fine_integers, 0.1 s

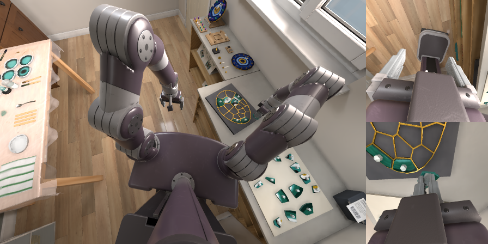R 421 -426 841, -2 0 -100, 75 -66 -1, 12. L 327 126 964, 0 0 -100, 0 -100 0, 94. Base. Camera -3 8 1589, 36 6 -93, 17 -99 0
42139,-42605,84102,-28550,-12930,291,1186,32656,12591,96435,-31397,1,22,9400,0,0,0

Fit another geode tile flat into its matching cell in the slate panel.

47028,-39916,83675,-26575,-16521,146,0,32656,12579,96429,-31412,0,18,9400,2,-1,2
